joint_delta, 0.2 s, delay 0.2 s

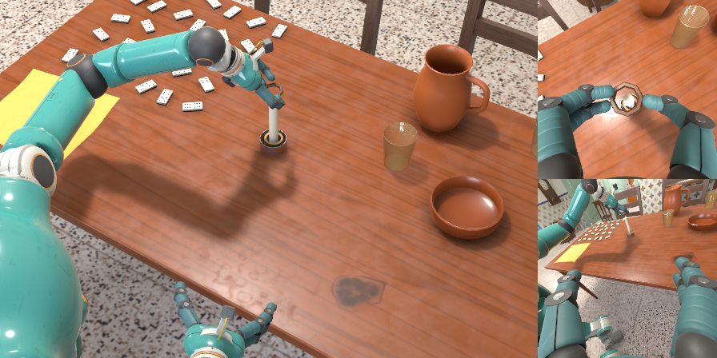R joints 59 44 20 141 95 -84 105, 402 -99 243, 28 90 -34, 90 -37 -24, 126, tips 0 -75 146, 12 74 147, -12 74 147. L joints 59 82 1 106 58 -91 125, 602 459 167, 59 21 -78, 20 -97 -11, 37, tips 0 28 130, 12 -24 130, -12 -29 131. Torso joints 314. Camera 314 -916 1427, 13 66 -74, 98 -21 -1

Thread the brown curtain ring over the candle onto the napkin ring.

R501500500500500500501500 L431475503517460549516485t500496498i500500500m500507497
